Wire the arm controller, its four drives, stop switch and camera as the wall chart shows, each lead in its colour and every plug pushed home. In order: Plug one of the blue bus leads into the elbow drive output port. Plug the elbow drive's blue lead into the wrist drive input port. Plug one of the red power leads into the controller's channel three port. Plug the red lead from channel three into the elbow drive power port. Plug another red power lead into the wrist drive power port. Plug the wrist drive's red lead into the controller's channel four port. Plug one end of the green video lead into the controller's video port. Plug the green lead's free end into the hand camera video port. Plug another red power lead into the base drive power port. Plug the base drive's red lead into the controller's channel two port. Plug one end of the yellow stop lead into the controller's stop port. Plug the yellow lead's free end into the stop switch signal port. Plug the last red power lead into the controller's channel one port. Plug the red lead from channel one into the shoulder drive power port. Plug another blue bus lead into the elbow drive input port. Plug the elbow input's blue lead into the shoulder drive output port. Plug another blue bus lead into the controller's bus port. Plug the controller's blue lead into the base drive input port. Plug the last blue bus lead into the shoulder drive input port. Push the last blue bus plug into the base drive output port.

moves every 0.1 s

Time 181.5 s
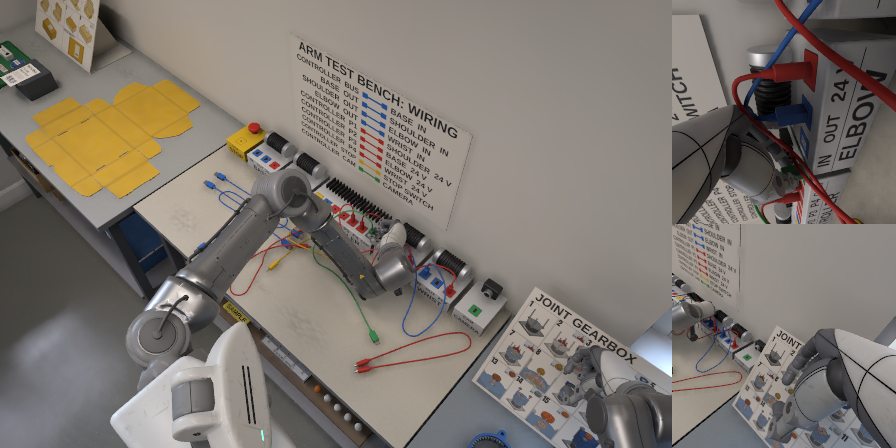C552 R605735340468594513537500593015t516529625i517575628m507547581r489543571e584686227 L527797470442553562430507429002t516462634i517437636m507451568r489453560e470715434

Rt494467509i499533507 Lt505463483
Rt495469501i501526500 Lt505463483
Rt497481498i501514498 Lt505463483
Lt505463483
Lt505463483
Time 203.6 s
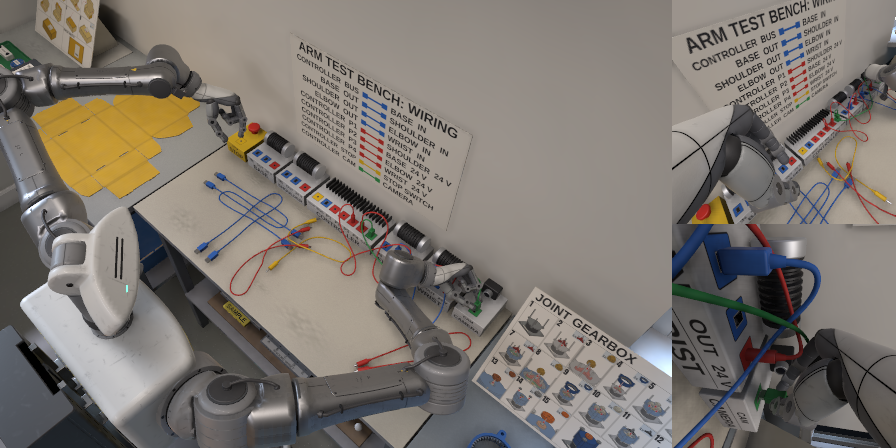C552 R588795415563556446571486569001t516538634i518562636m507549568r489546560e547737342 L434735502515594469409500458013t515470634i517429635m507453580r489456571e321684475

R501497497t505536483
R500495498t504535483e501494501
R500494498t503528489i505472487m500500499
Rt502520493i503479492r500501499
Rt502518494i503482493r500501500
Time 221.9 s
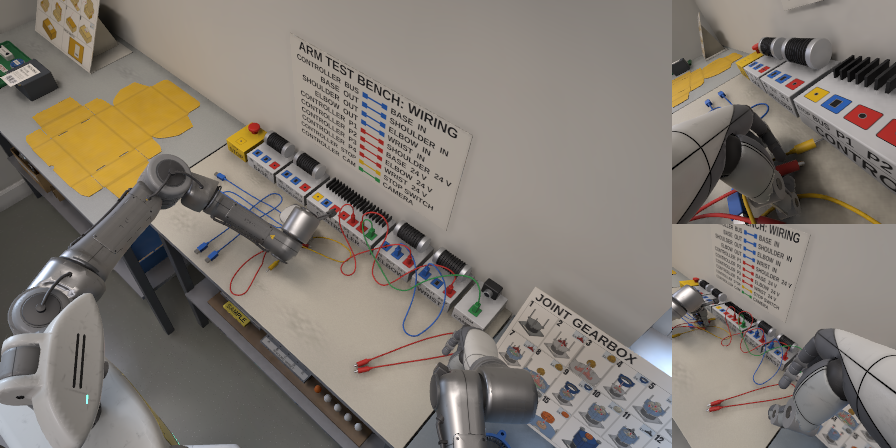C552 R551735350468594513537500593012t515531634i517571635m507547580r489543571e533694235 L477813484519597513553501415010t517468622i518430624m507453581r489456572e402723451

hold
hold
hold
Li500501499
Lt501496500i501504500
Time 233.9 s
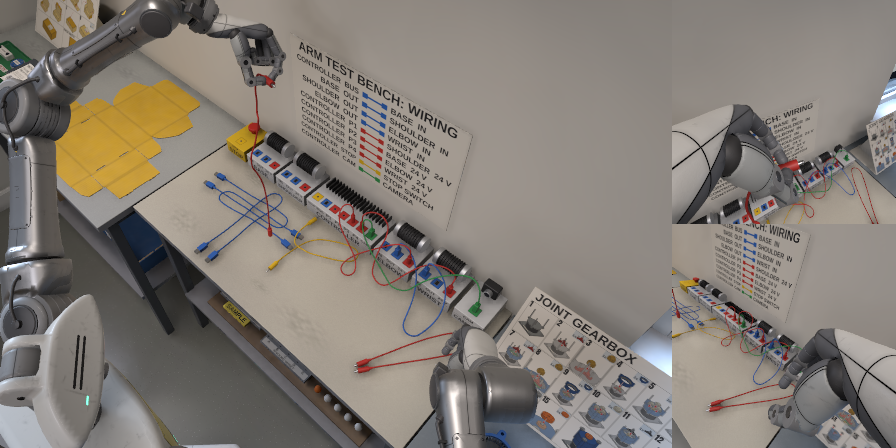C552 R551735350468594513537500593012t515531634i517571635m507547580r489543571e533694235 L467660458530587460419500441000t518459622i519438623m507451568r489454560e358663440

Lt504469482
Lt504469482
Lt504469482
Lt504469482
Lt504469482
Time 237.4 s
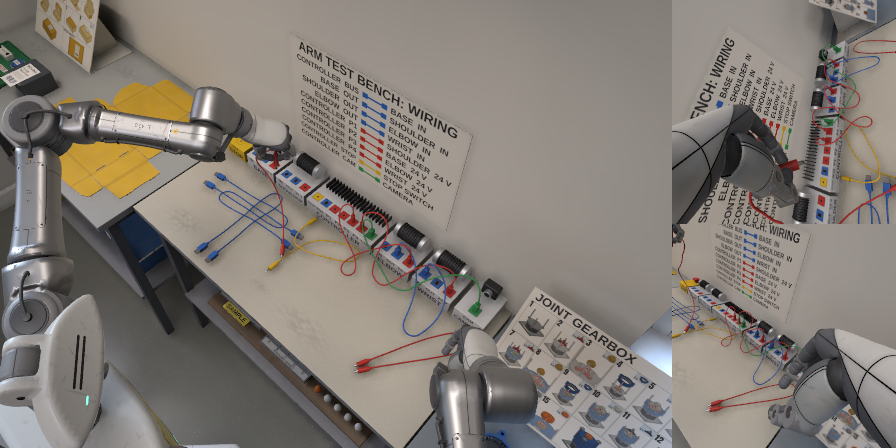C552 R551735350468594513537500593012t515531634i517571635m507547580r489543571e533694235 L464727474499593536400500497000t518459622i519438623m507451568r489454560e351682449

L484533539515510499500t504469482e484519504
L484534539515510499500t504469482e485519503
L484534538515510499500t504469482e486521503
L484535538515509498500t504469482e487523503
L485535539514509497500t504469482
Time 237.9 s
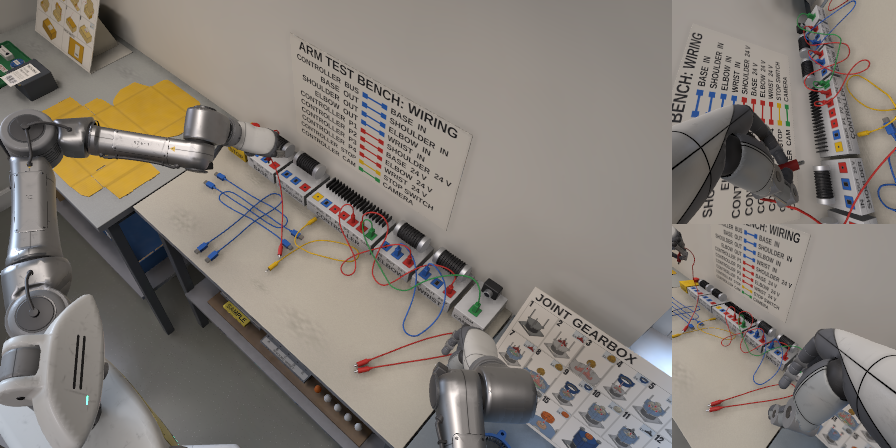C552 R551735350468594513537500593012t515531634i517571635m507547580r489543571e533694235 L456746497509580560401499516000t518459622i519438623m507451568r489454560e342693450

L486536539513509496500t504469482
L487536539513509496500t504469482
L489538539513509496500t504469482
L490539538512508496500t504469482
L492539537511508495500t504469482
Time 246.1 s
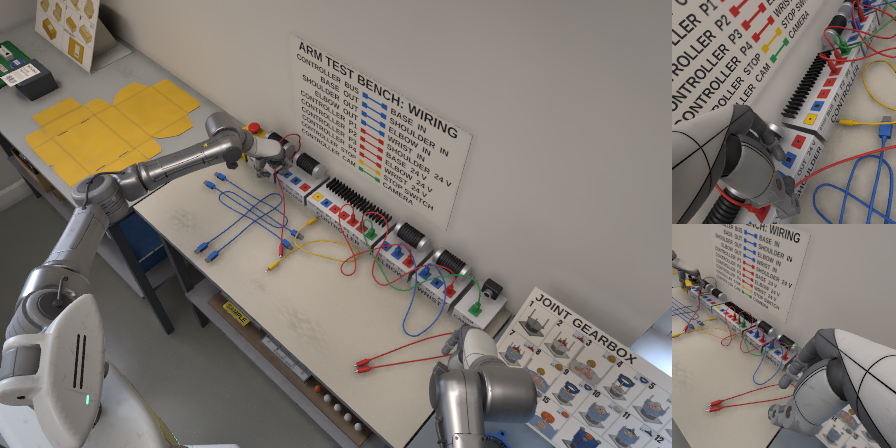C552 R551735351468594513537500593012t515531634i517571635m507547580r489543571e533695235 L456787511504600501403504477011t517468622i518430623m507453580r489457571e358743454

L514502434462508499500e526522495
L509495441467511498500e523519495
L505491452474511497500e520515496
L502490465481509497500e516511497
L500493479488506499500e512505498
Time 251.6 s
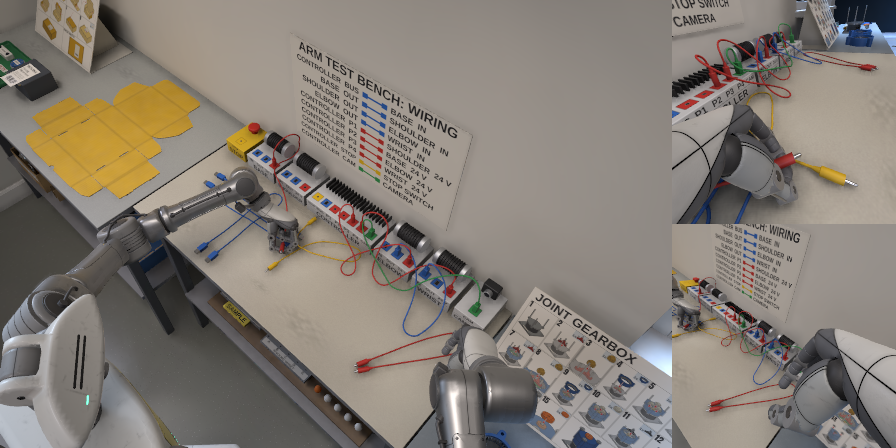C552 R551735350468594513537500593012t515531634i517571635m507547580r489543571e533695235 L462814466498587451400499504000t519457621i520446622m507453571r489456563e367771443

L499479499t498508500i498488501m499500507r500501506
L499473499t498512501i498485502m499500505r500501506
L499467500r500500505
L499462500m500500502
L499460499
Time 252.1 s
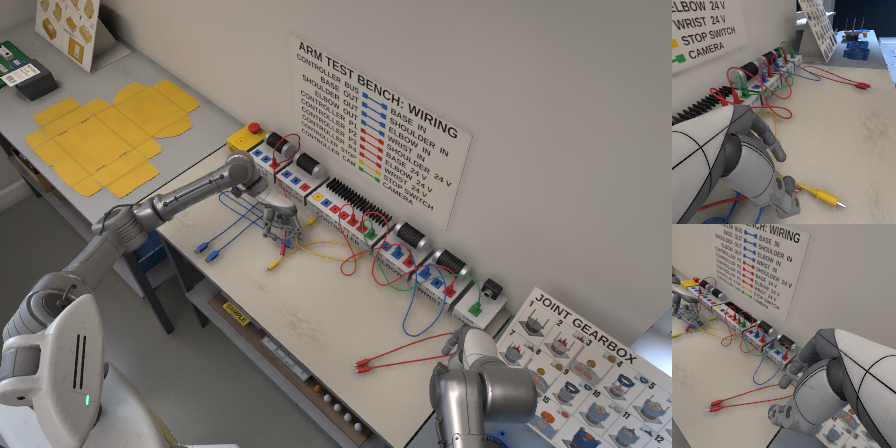C552 R551735350468594513537500593012t515531634i517571635m507547580r489543571e533695235 L462799466498588452400500504010t517468622i518431624m507453577r489457571e365765447

L499460500m500500502e501480509
L499464500499500500500m500500502
L499469500
L499475499
L499481500
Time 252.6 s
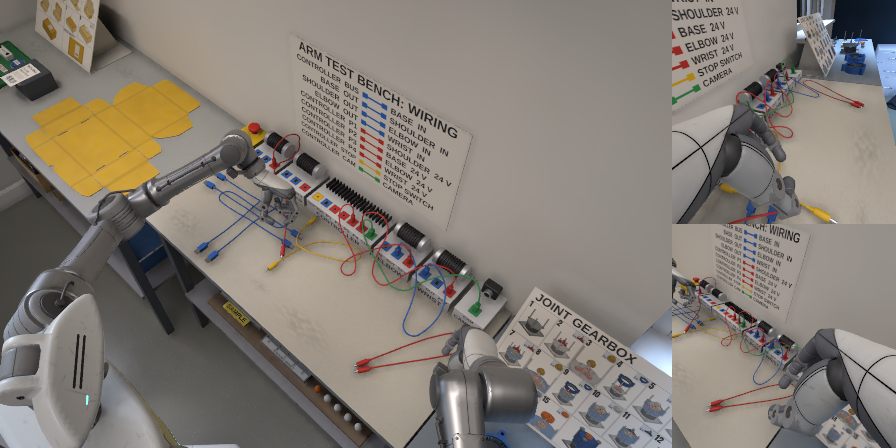C552 R551735350468594513537500593012t515531634i517571635m507547580r489543571e533694235 L462780466498587451400499504011t516469622i518430624m507453580r489457571e365757450

L499487500
L499493499
L499498499
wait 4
L498500500
hold
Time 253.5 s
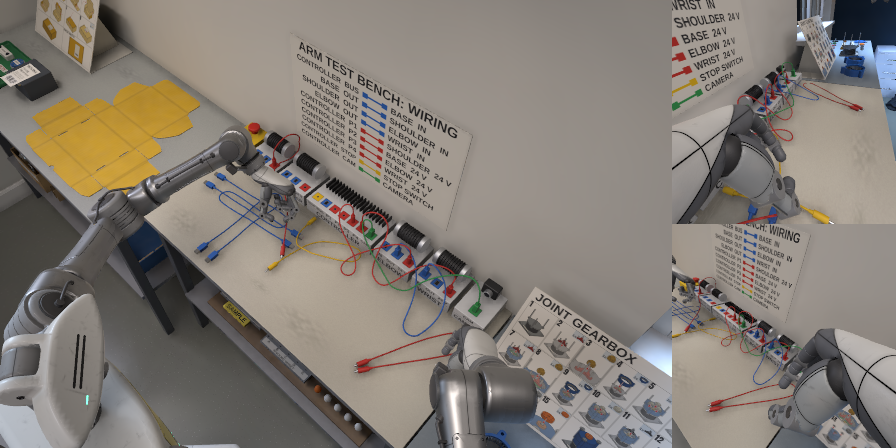C552 R551735350468594513537500593012t515531634i517571635m507547580r489543571e533694235 L462778466498587451400499504011t516469622i518430624m507453580r489457571e365755451

hold
hold
L499508502503501500500
L499519505506501499500
L500527507509502499500
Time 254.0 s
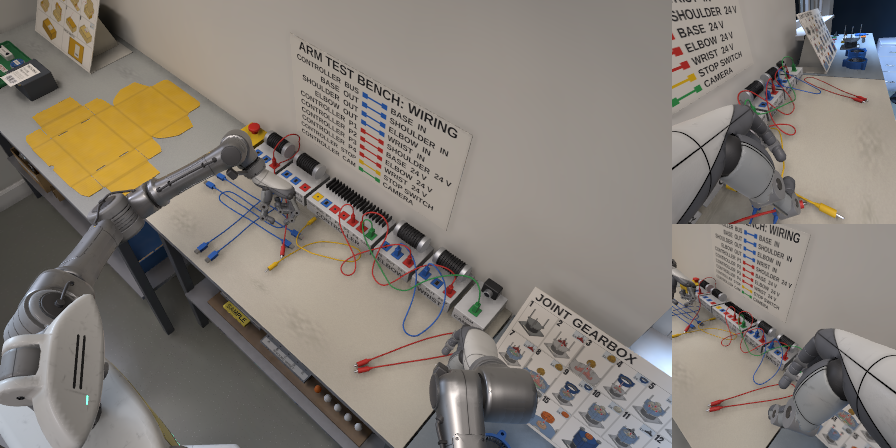C552 R551735350468594513537500593012t515531634i517571635m507547580r489543571e533694235 L462784468498590456400500505011t516469622i518430624m507453580r489457571e365757450

L500531508511503499500
L499532509511502499500
L499531508510502499500
L500526507507502499500
L499521505
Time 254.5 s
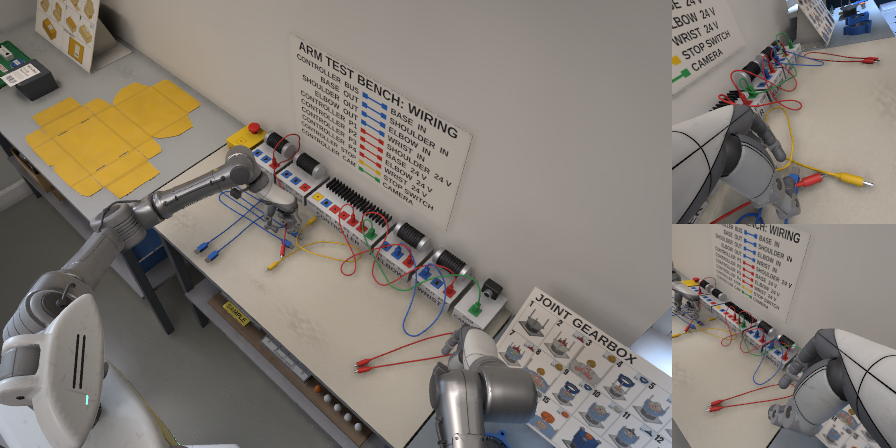C552 R551735350468594513537500593012t515531634i517571635m507547580r489543571e533694235 L463800473497596471400500510011t516469622i518430624m507453580r489457571e365763448

L499511503
L499503501501499500500
hold
hold
hold
hold
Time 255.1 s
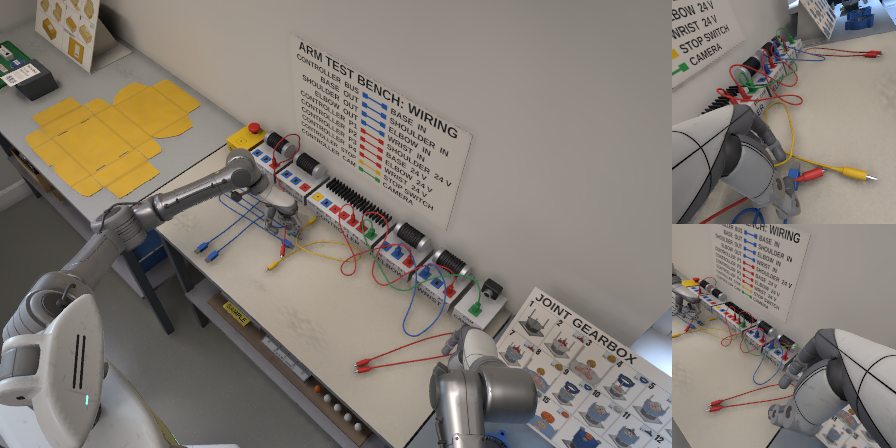C552 R551735350468594513537500593012t515531634i517571635m507547580r489543571e533694235 L462802474497596472400500509011t516469622i518430624m507453580r489457571e365764447

L500504494499500502500
L500509488499500504500
L500514486499500505500
L500517486498500506500
L499517489498500505500
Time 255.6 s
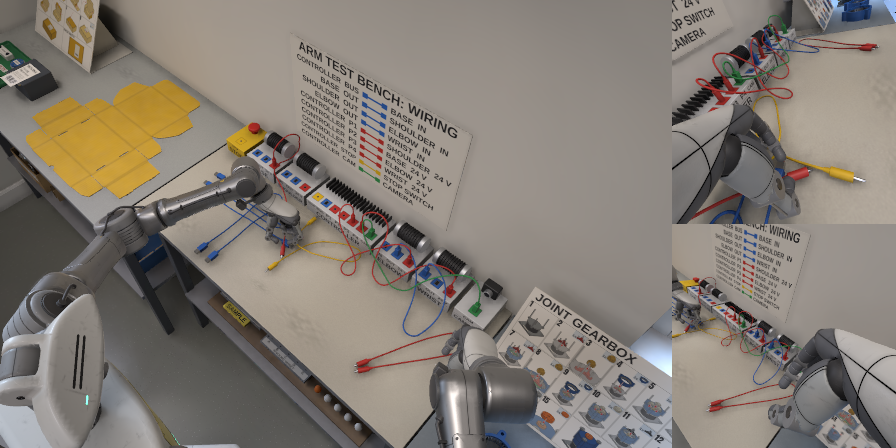C552 R551735350468594513537500593012t515531634i517571635m507547580r489543571e533694235 L463808468490595470401492509011t516469622i518430624m507453580r489457571e366766446

L499515493
L498512497
L498508499
L499504500
hold
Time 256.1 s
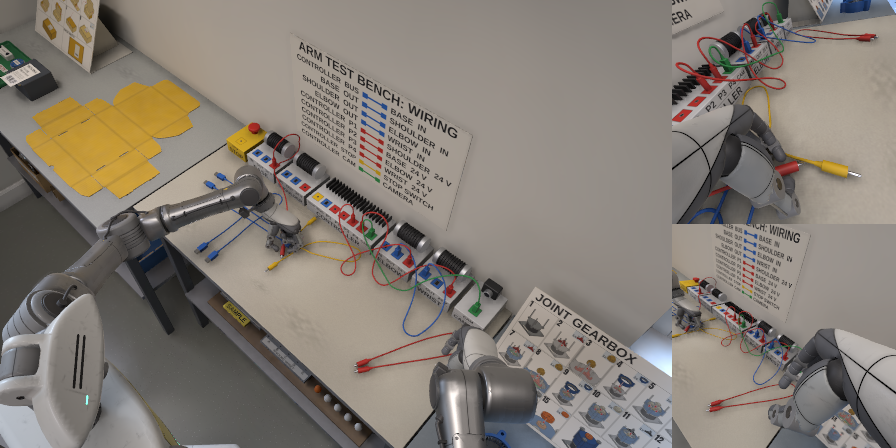C552 R551735350468594513537500593012t515531634i517571635m507547580r489543571e533694235 L462814467488594469401491509011t516469622i518431623m507453580r489457571e367768445

hold
hold
Lt500498500i499501501
Lt501495500i500504501
Li500504500
Lt501495500i501506500
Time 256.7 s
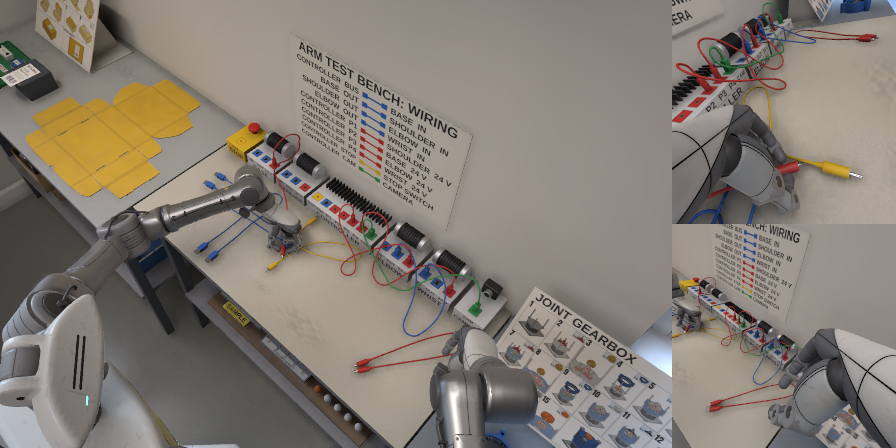C552 R551735350468594513537500593012t515531634i517571635m507547580r489543571e533695235 L463814467489594469401491509006t517465622i518433624m507453580r489457571e367768445

Lt501495500i501506500
Lt501495500i501505500
Lt500499500i500502499
Lt501486495i502515493m500500499r500500499
Lt503474488i505526484m500500497r500500497
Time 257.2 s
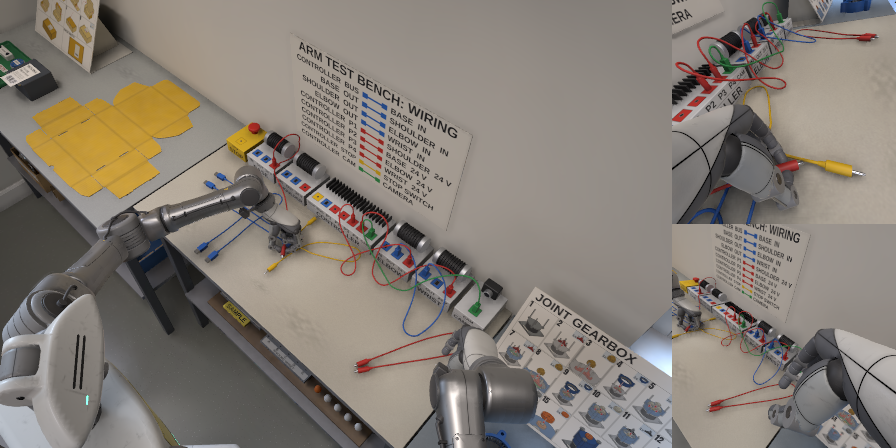C552 R551735350468594513537500593012t515531634i517571635m507547580r489543571e533695235 L462814467488594469401491509000t518461622i519437624m507454579r489457570e367768445

Lt504466481i507531477m500500496
Lt504467482m500500497r500500497
Lt504468482m500500497r500500497
Lt504469483m500500497r500500497
Lt504469483m500500497r500500497
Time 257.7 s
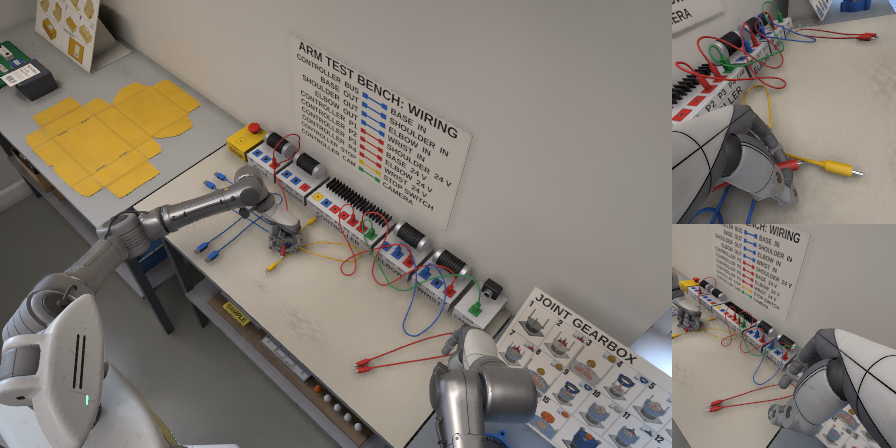C552 R551735350468594513537500593012t515531634i517571635m507547580r489543571e533694235 L462815467488594469401491509000t518459621i519438623m507453573r489456565e367768445

Lt504469484i507531478m500500497r500499497
Lt504469484m500500497r500499497
Lt504469484m500500497
Lt503469484m500499498r500499498
Lt504469484m500499498
Lt504469484m500498499r500499499
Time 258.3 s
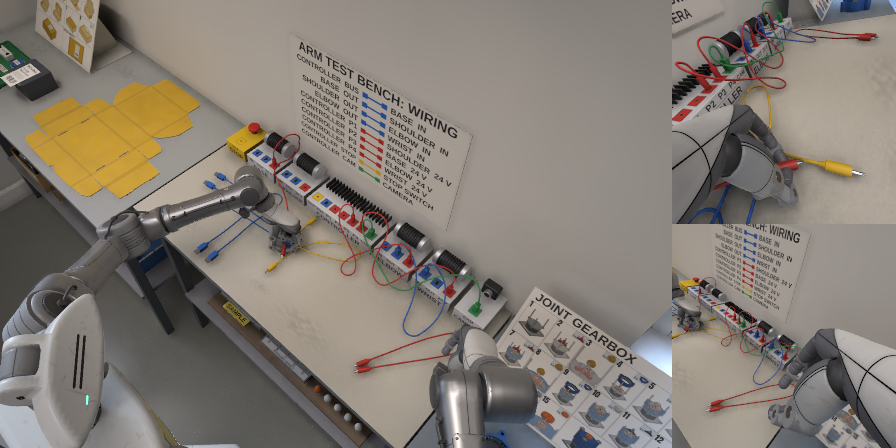C552 R551735350468594513537500593012t515531634i517571635m507547580r489543571e533694235 L462815467488594469401491509000t518459621i519437624m507452568r489455561e367768445

Lt503469484i507531477m500499499r500499499
Lt503470484
Lt503469484
Lt503470484
L499497499t503470485
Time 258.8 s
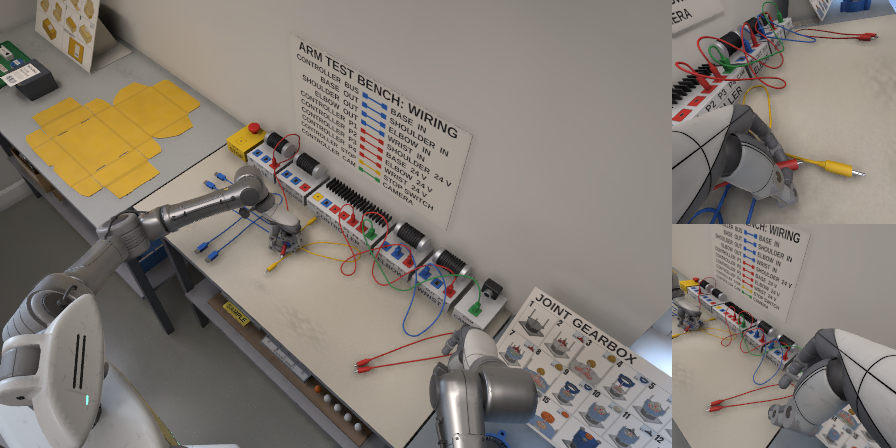C552 R551735350468594513537500593012t515531634i517571635m507547580r489543571e533694235 L462814467488594469401491509000t518459621i519437624m507451568r489454560e367768445

L498492497t503470485
L498485495499500500500t503470485
L498479493497500500500t503470485
L499474491494500500500t503470485
L498471492489500501500t503470485
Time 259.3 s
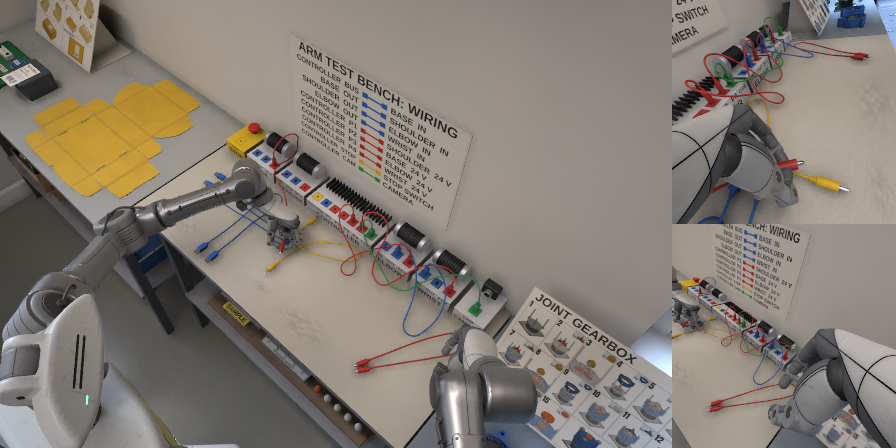C552 R551735350468594513537500593012t515531634i517571635m507547580r489543571e533694235 L462804463488592463401491509000t518459621i519437624m507451568r489454560e366766446

L498469493484501502500t503470485
L498470494482501502500t503470485
L499473494482500502500t503470485
L499473494482500502500t503470485
L498473493482500502500t503470485
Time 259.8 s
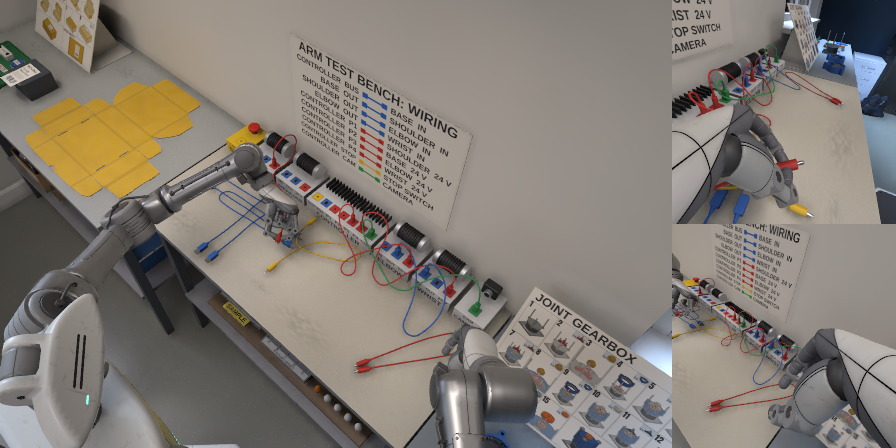C552 R551735350468594513537500593012t515531634i517571635m507547580r489543571e533694235 L461788459485575435401491513000t518459621i519437624m507451568r489454560e371760449

L498473493482500502500t503470485
L498474493484500502500t503470485
L498476493488500501500t503470485
L498481494491500501500t503470485
L498490497t503470485
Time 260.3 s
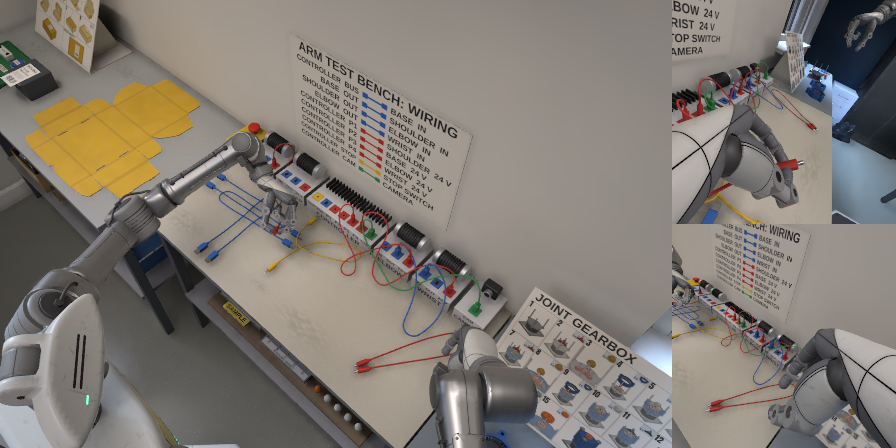C552 R551735350468594513537500593012t515531634i517571635m507547580r489543571e533694235 L461775455483557420401491515000t518459621i519437624m507451568r489454560e374758449

L499497499t503470485
Lt503470485
Lt503470485
Lt503470485
Lt503470485
L503499502503502499500t503470485i507532476
L510500506509505498500t503470485
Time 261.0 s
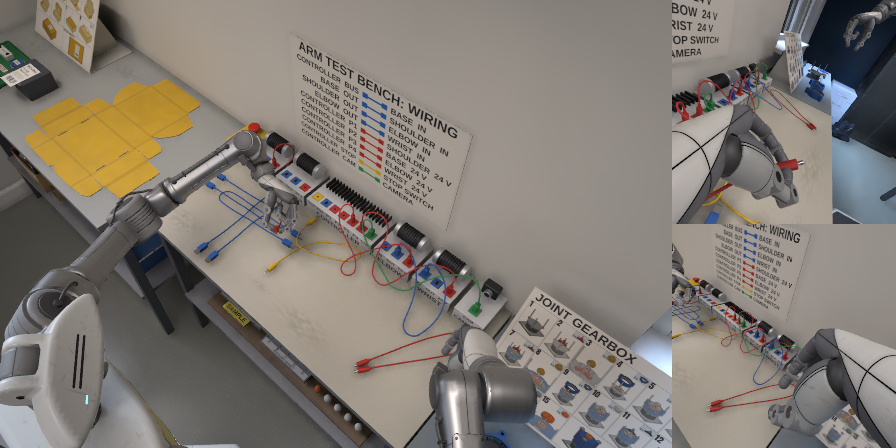C552 R550735350468594513537500593012t515531634i517571635m507547580r489543571e533694235 L462775456482560422402492517000t518459621i519437624m507451568r489454560e376757450

L515500509514506497500t503470485
L515500509517507496500t503470485
L513500508517507496500t503470485
L512499507517507495500t503470485e514487502
L512499506517508494500t503470485
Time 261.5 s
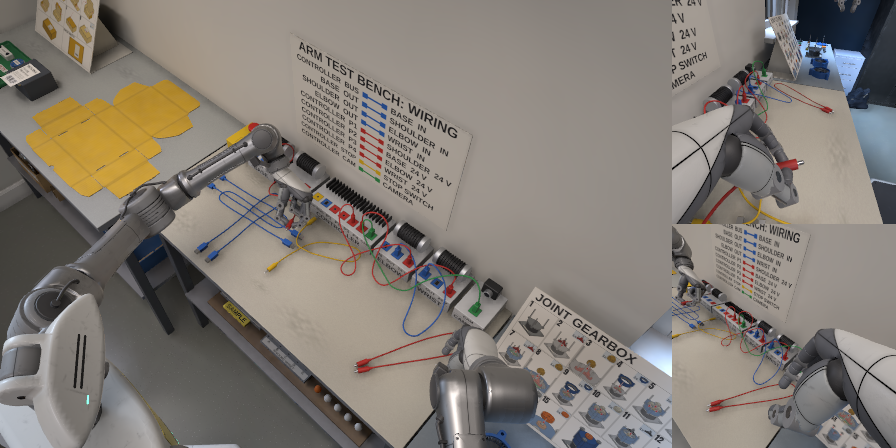C552 R551735350468594513537500593012t515531634i517571635m507547580r489543571e533694235 L470777462478582447404493528000t518459621i519437624m507451568r489454560e385750451

L511500506517508494500t503470485
L511501506517507494500t503470485
L510501506517507493500t503470485
L509501505516507493500t503470485
L508500505515507492500t503470485
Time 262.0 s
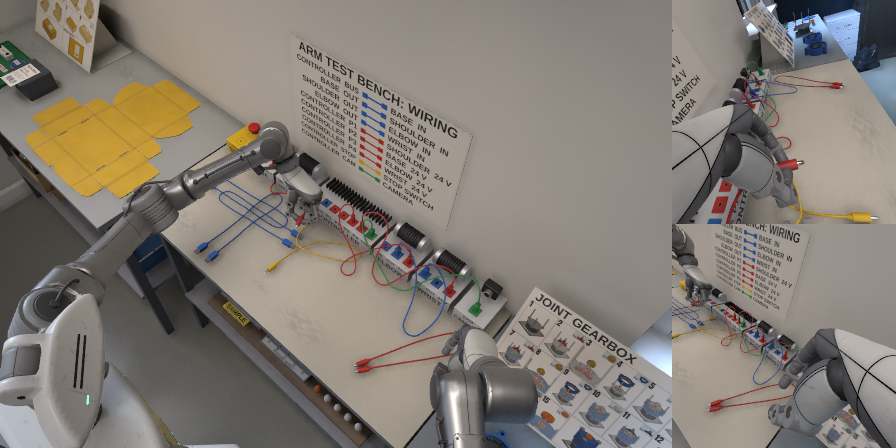C552 R551735350468594513537500593012t515531634i517571635m507547580r489543571e533694235 L477778466484596477408494539000t518459621i519437624m507451568r489454560e388748451

L508501505515507492500t503470485
L508502505516508492500t503470485
L508502505515508491500t503470485
L507502505515507491500t503470485
L507503505515507490500t503470485
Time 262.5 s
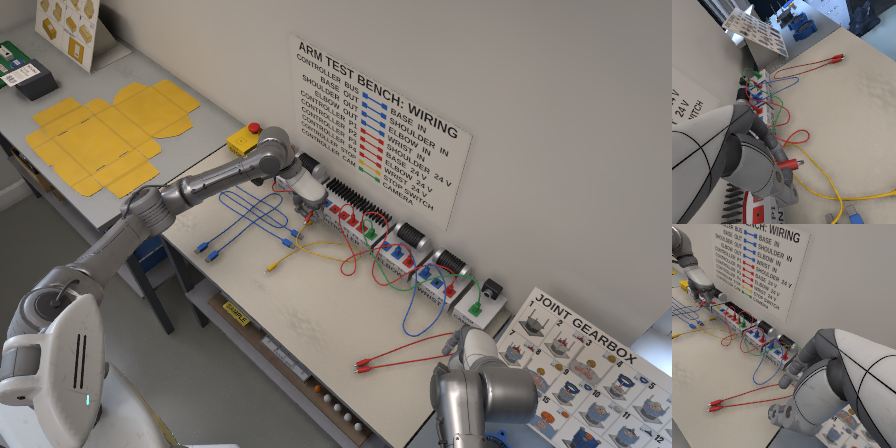C552 R551735350468594513537500593012t515531634i517571635m507547580r489543571e533694235 L482780470497600505413495549000t518459621i519437624m507451568r489454560e386751450

L507502505514508490500t503470485
L507503505514508490500t503470485
L507504506514507489500t503470485
L507504506514507489500t503470485
L506504506513507489500t503470485
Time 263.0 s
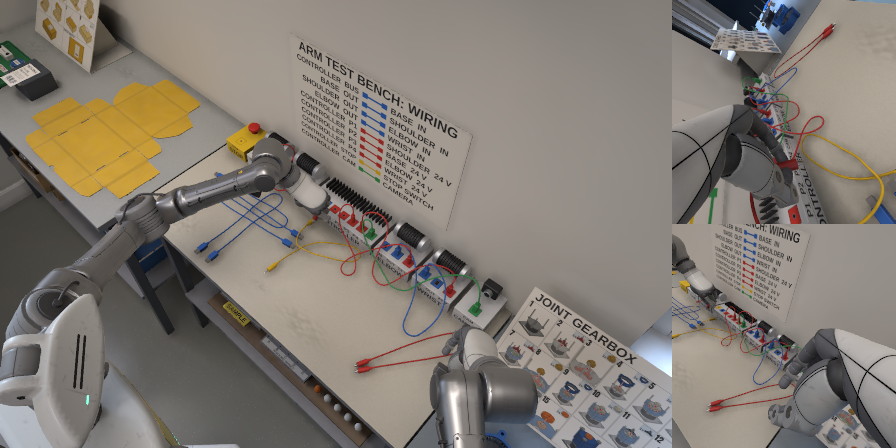C552 R551735350468594513537500593012t515531634i517571635m507547580r489543571e533694235 L488782475519594530420497560000t518459621i519437624m507451568r489454560e381756449

L507504506513508488500t503470485
L507505507513508488500t503470485
L507506507512507487500t503470485
L508506508512507487500t503470485
L508507508512507487500t503470485
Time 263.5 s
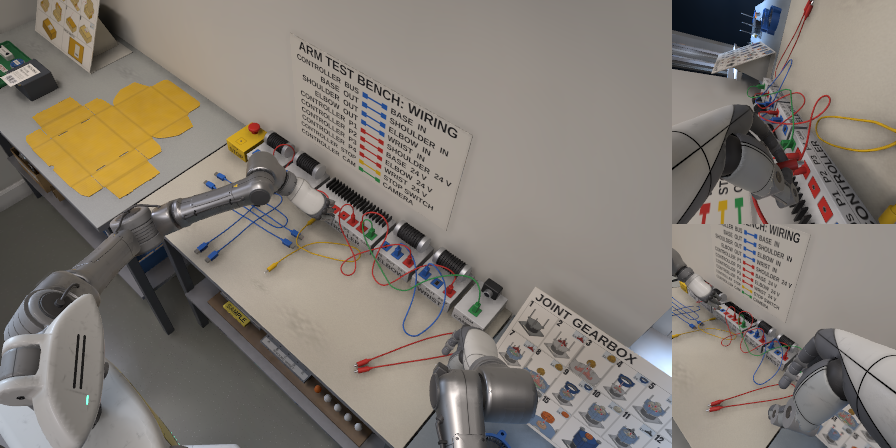C552 R551735350468594513537500593012t515531634i517571635m507547580r489543571e533694235 L494784480547575547430499572000t518459621i519437624m507451568r489454560e376764446

L509508508511508487500t503470485
L509508509511508486500t503470485
L510509511511507486500t503470485
L511511512510506487500t503470485i507532475
L512514512507505490500t503470485
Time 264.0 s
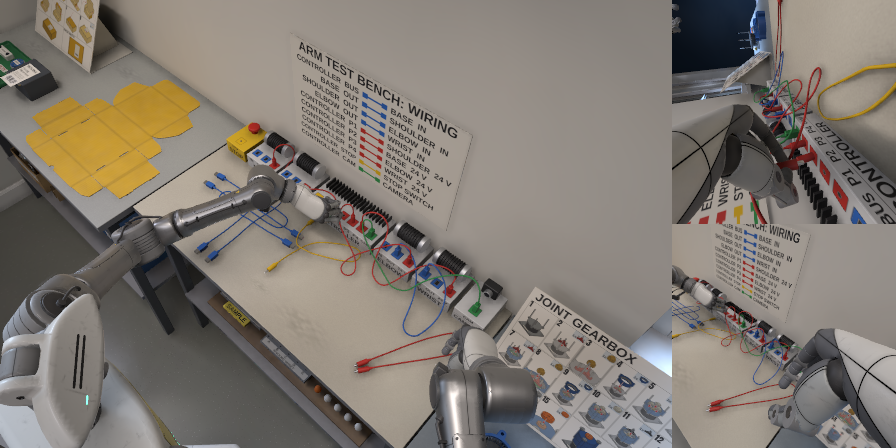C552 R551735350468594513537500593012t515531634i517571635m507547580r489543571e533694235 L501789486568553551440500580000t518459621i519437624m507451568r489454560e376771443

L511514512505503493500t504469484i507531478
L509511509t504469484
L505508505t504469484
Lt504469484
L499499500t504469484
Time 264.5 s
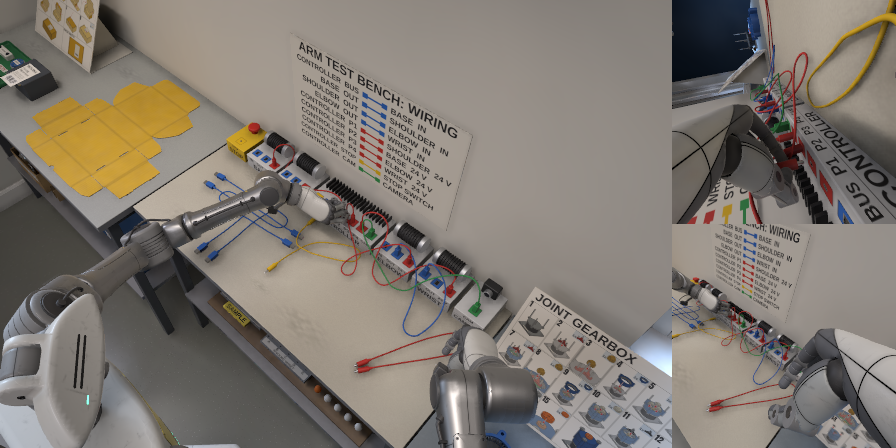C552 R551735350468594513537500593012t515531634i517571635m507547580r489543571e533694235 L506794490572547551442501581000t518459621i519437624m507451568r489454560e381772441

Lt504469484
Lt504469484
L499500501499500500500t504469484
L499500502497500498500t504469484
L499501503496500497500t504470484
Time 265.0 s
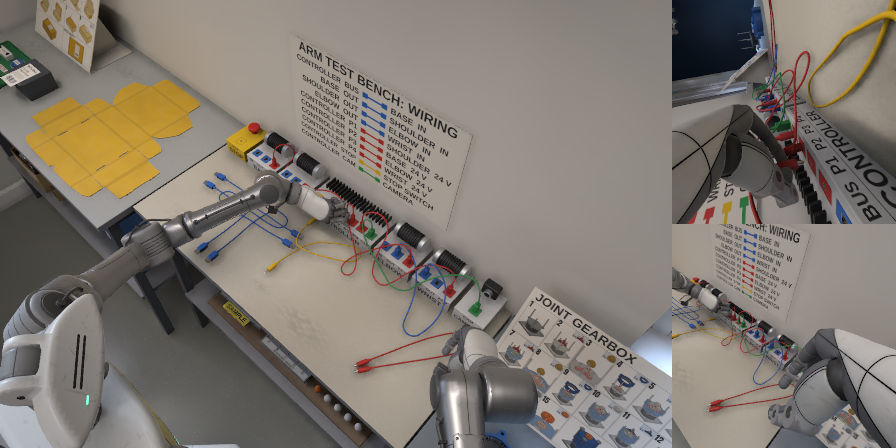C552 R551735350468594513537500593012t515531634i517571635m507547580r489543571e533694235 L506794490573547550442503581000t518459621i519437624m507451568r489454560e382772441

L499502503496500497500t504470484
L499501502496500497500t504470484
L499502501t504470484
L499502500t504470484
L499502500t504470484
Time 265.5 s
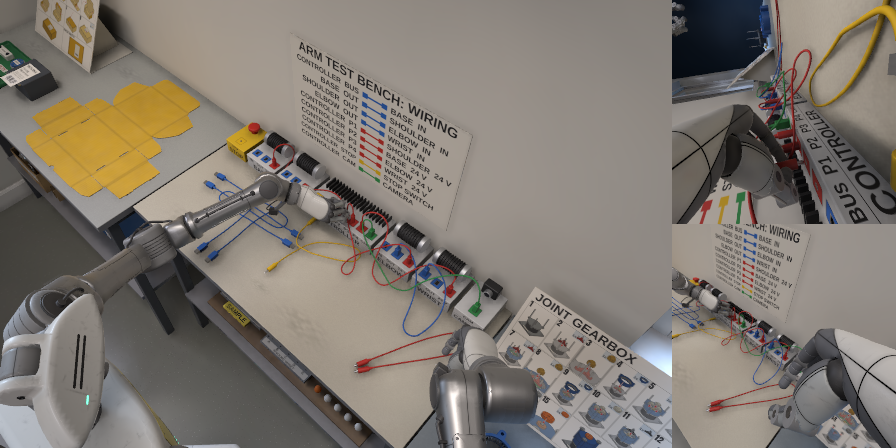C552 R551735350468594513537500593012t515531634i517571635m507547580r489543571e533694235 L506796491574547548442509581000t518459620i519437624m507451568r489454560e383773440

L499503500t504470484
L499504500t504470484
L498503499t504470484
L498502499t504470484
Lt504470484
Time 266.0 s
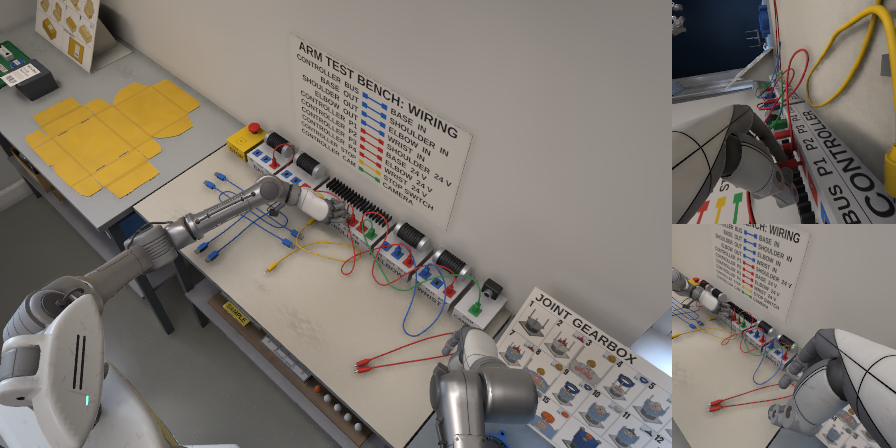C552 R551735350468594513537500593012t515531634i517571635m507547580r489543571e533694235 L506797491574547548442509581000t518459621i519437624m507451568r489454560e383773440

Lt504470484
Lt504470484
L498503500t504470484
L498505500t504470484
L498507500t504470484
L498510500t504470484
L499511500t504470484
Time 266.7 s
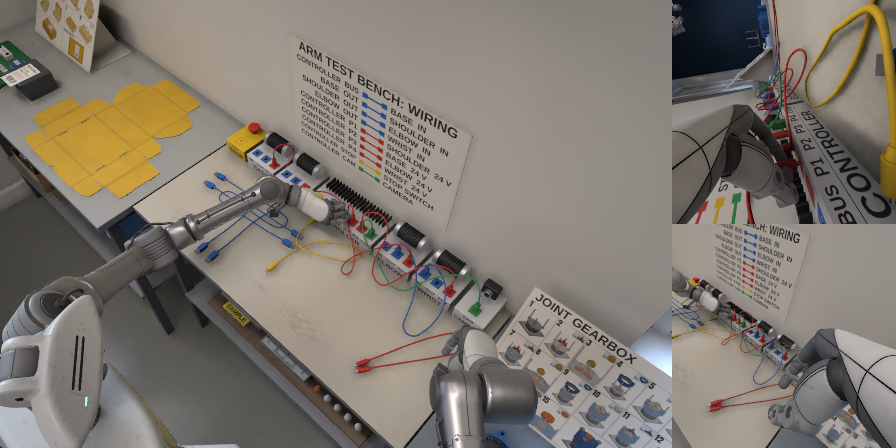C552 R551735350468594513537500593012t515531634i517571635m507547580r489543571e533694235 L506798491575546548442509581000t518458620i519437624m507451568r489454560e384774439

L499511500t504470484
L498511500t504470484
Lt504470485
Lt504470485
Lt504470485
Lt504470484
L499511500t504470484
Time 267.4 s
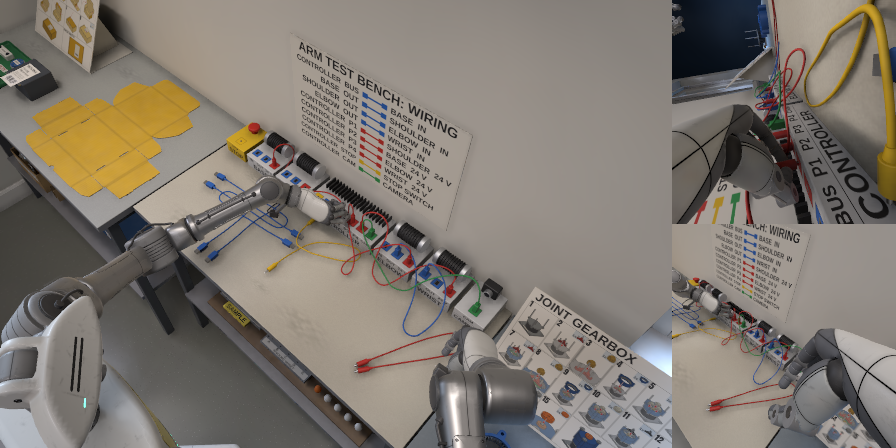C552 R551735350468594513537500593012t515531634i517571635m507547580r489543571e533695235 L506798492575546548442509581000t518458620i519437624m507451568r489454560e385774439

L499512500t504470485
L499513501t503470485
L500510501t504470485
L499509501t503470485
L500509502t503470485
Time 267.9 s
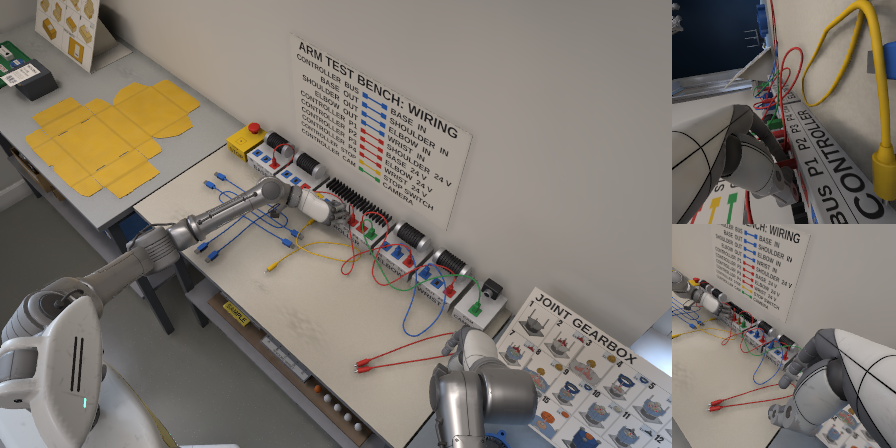C552 R550735350468594513537500593012t515531634i517571635m507547580r489543571e533695235 L507799492575546548442509581000t518458620i519436624m507451568r489454560e386774439

Lt503471485
Lt503471485
Lt503471485
Lt503471485
Lt503471485
L499506501t503474488i507530480m500500501r500500501
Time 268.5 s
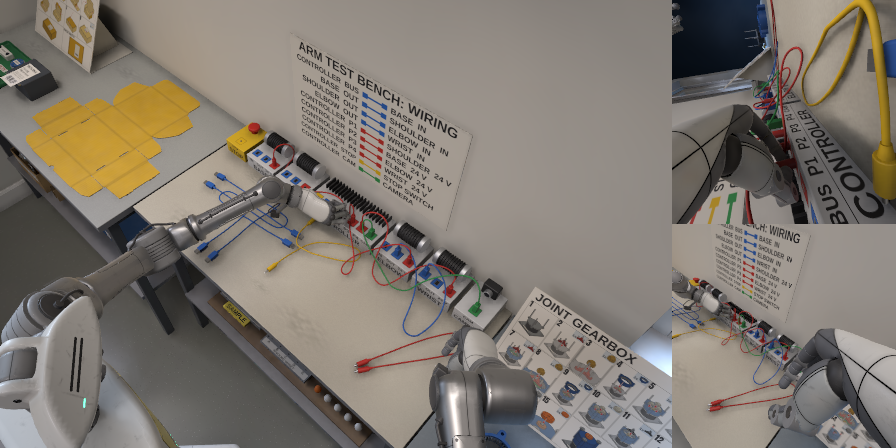C552 R550735350468594513537500593012t515531634i517571635m507547580r489543571e533695236 L507799492575547548442509581000t519457620i519436624m507451568r489454560e386774439

L498502500500500500500t501488496i504517490m500501505r500501505
L498499499t498504501i500501498m500501509r500501506
Lt498511502i497494499m500499508r500503508
L498498500t498511502i493493500m500500507r500502507
L498494500i497494500
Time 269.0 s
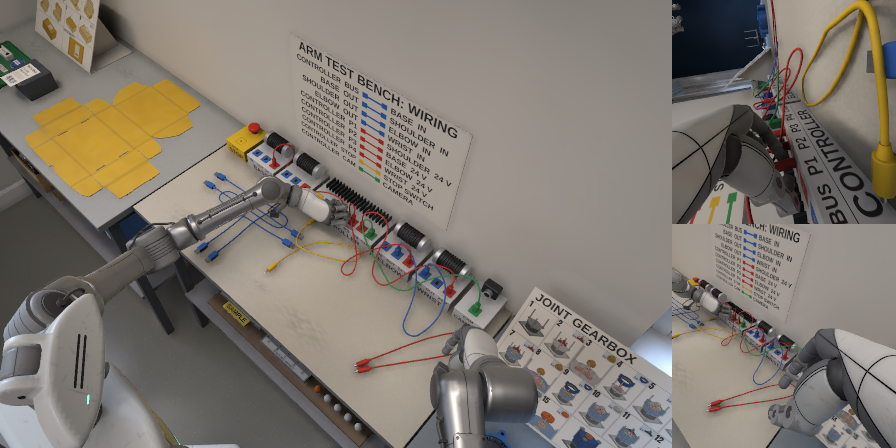C552 R551735351468594513537500593012t515531634i517571635m507547580r489543571e533695235 L507799492574547548442509581010t517468622i519431623m507452579r489457571e385774439

L496491497t500502500i497496500
L492489493i497497500
L487485490t500499500e482499505
L483478488i498500500
L483476489499497501500i498501500
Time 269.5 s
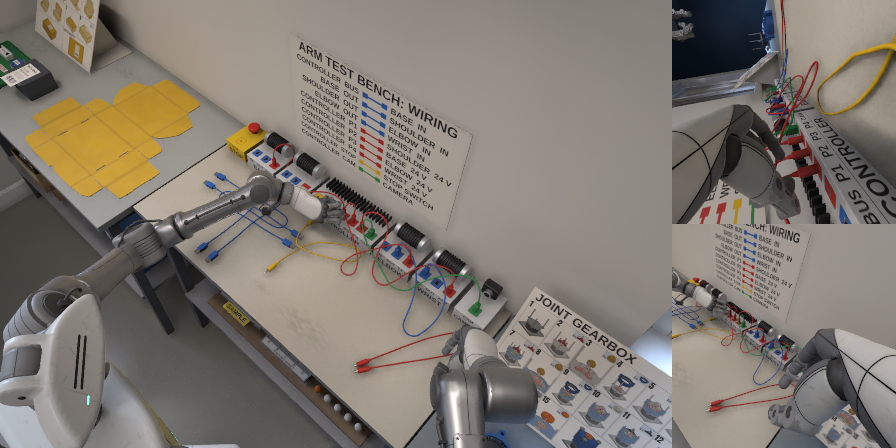C552 R551735350468594513537500593012t515531634i517571635m507547580r489543571e533695235 L502792488574547548442509581012t517469622i518427623m507453580r489457571e376773441

L488481490497492503500i499502500
L494484491496487505500i500502500
L497487492495484505500i500502500
L498488494494483505500
L498490495494483505500i500501500
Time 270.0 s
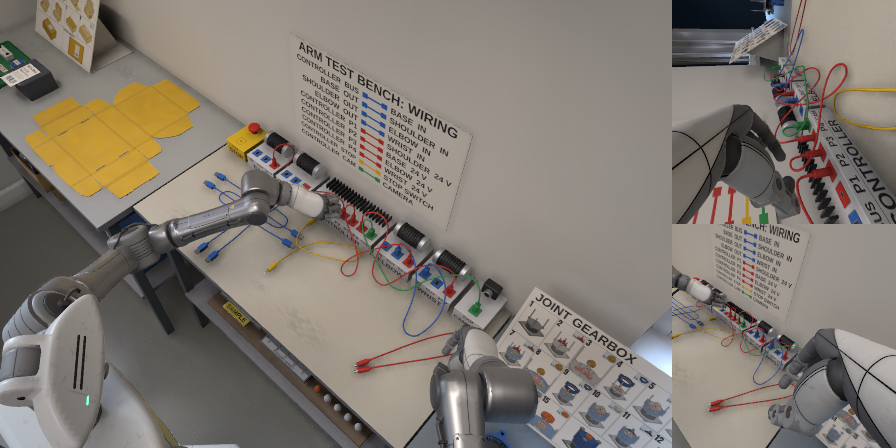C552 R551735350468594513537500593012t515531634i517571635m507547580r489543571e533695235 L498784484556557559424509564011t517468622i518430624m507453580r489457571e372775440

L498490496494482505500
L498490496493482504500
L497491497493483504500
L496492497493483504500
L496493497493482503500
